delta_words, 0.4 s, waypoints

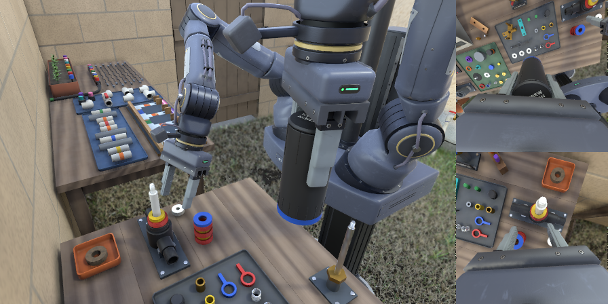R -119 428 506, -26 91 -32, -77 0 63, 63. L 95 185 287, 0 100 0, -13 0 99, 57. Base. Camera 556, 0 52 85, 100 0 0

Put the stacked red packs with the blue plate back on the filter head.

R right 58 down 33 near 11 tipaway 20 ccw 4 tipright 15 L near 1 tipaway 0 close 10 B500500500
